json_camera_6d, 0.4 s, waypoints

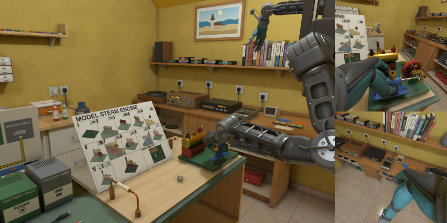R 535 -419 1493, -49 85 19, 59 16 79, 96, tips 15 -12 123, 21 106 124, 4 106 125, -13 107 122. L 229 163 1056, 38 69 61, 74 17 -65, 13, tips 13 -33 123, 23 -63 125, 7 -59 124, -10 -43 56. Base. Camera 503, 1 -97 -24
{"right": {"position": [0.535, -0.419, 1.493], "rotation": [-0.643, -0.504, 0.576, 0.585, 0.162, 0.795], "gripper": 0.096, "thumb": [0.015, -0.012, 0.123], "index": [0.021, 0.106, 0.124], "middle": [0.004, 0.106, 0.125], "ring": [-0.013, 0.107, 0.122]}, "left": {"position": [0.229, 0.163, 1.056], "rotation": [0.552, -0.704, 0.446, 0.740, 0.168, -0.651], "gripper": 0.013, "thumb": [0.013, -0.033, 0.123], "index": [0.023, -0.063, 0.125], "middle": [0.007, -0.059, 0.124], "ring": [-0.010, -0.043, 0.056]}, "base": [0.000, 0.000, 0.000]}

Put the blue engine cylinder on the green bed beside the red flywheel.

{"right": {"position": [0.535, -0.419, 1.493], "rotation": [-0.643, -0.504, 0.577, 0.585, 0.163, 0.794], "gripper": 0.096, "thumb": [0.015, -0.012, 0.123], "index": [0.021, 0.106, 0.124], "middle": [0.004, 0.106, 0.125], "ring": [-0.013, 0.107, 0.122]}, "left": {"position": [0.230, 0.166, 1.055], "rotation": [0.565, -0.717, 0.409, 0.762, 0.263, -0.592], "gripper": 0.000, "thumb": [0.020, -0.059, 0.112], "index": [0.021, -0.046, 0.119], "middle": [0.006, -0.049, 0.119], "ring": [-0.010, -0.042, 0.056]}, "base": [0.000, 0.000, 0.000]}
